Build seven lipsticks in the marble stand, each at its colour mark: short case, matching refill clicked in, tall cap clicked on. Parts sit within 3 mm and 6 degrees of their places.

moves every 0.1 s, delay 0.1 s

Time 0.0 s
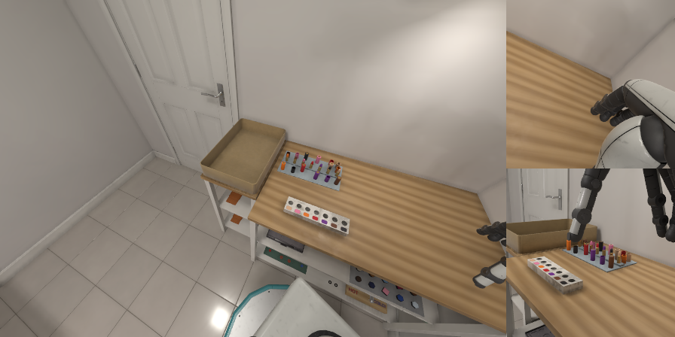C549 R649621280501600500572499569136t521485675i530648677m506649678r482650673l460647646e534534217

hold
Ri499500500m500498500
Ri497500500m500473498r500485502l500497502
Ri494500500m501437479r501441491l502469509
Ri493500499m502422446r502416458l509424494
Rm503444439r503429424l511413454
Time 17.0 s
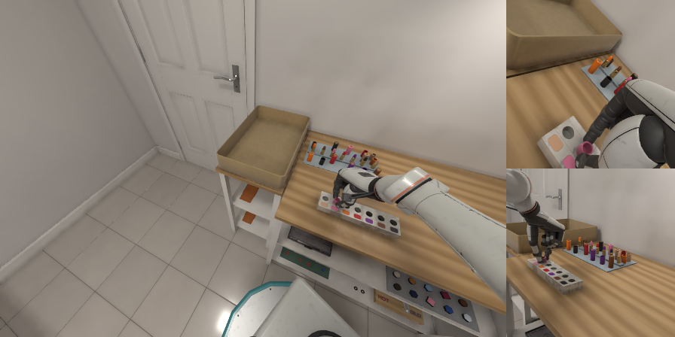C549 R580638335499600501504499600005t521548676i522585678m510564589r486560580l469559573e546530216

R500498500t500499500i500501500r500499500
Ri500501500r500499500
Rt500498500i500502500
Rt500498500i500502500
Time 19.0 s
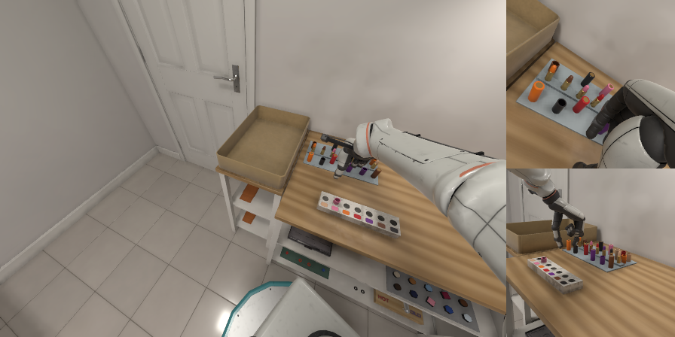C549 R589630366499600500555501583024t521535676i522598678m509561605r486557594l469556584e553531239

R510497533501517499500
R510497533500518499500
R510497534500518499500
R509497534500518499500
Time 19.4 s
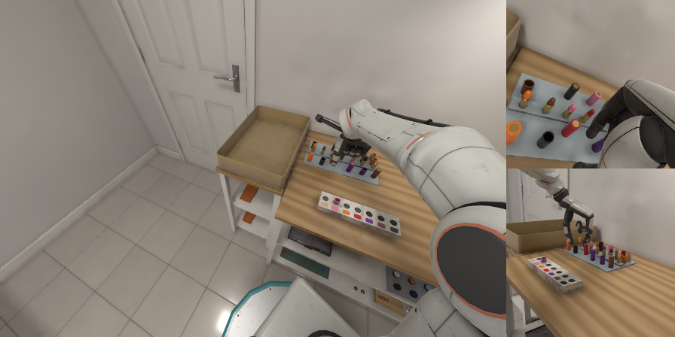C549 R593628381499600500575501566024t521535676i522598678m509561605r486557594l469556585e555536255

R509497533500517498500
R508497532500515498500
R507497530500512499500
R506499522501508499500
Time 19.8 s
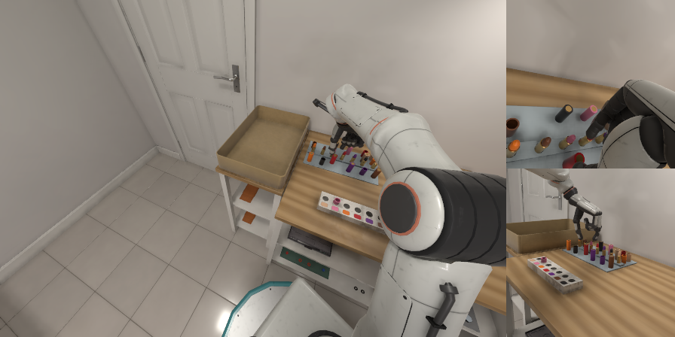C549 R597627396500600500589500546024t521535676i522598678m509561605r486557594l469556585e556545273

R504501513
R502500505
R501499501
hold
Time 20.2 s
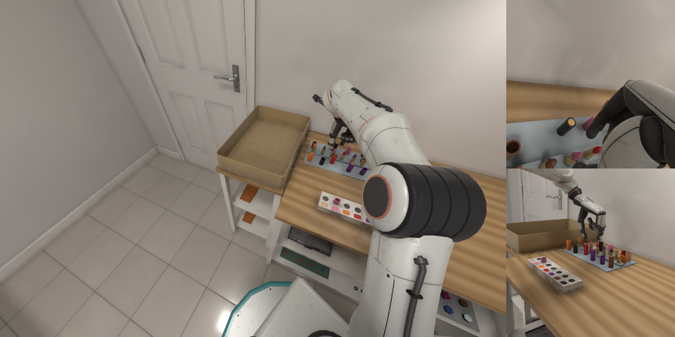C549 R598628401500600500591500541024t521535676i522598678m509561605r486557594l469556585e557552280

hold
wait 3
R500498498
hold
hold
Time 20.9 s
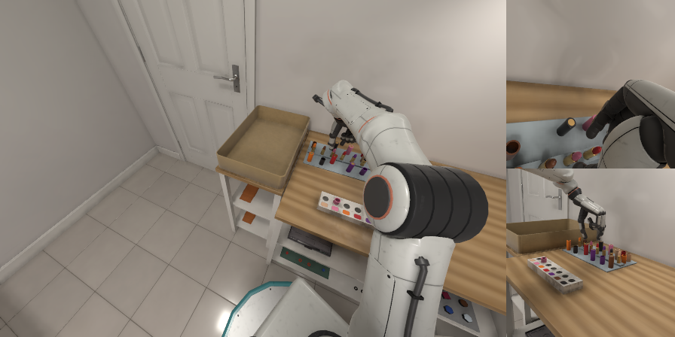C549 R598628401500600501591499542024t521535676i522598678m509561605r486557594l469556585e557551280

R500498499
hold
R500502498t500505500i499496500
R500508497500500501500
R500515497i500496500
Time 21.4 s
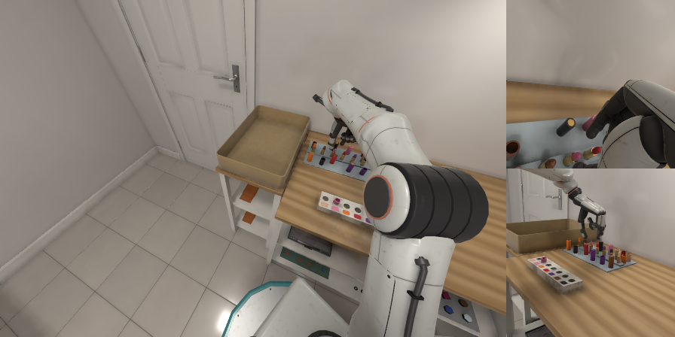C549 R598628401500600501591499542023t521536676i522598678m509561605r486557594l469556585e557551280

R500520498t500504500i500495500
R499521498i500495500
R500515498500500500500t500504500i500495500
R500508498t500504500i501495500
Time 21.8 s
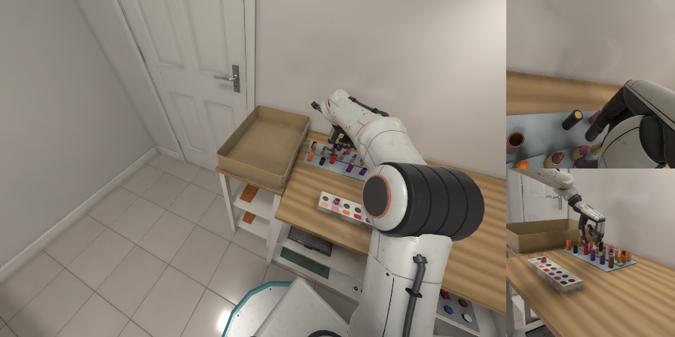C549 R598636401499600500591501542014t521541676i521592678m509561605r486557594l469556585e557552281

R500502499i501495500
Rt500504500i501495500
Rt500504500i500495500
Rt500504500i500495500
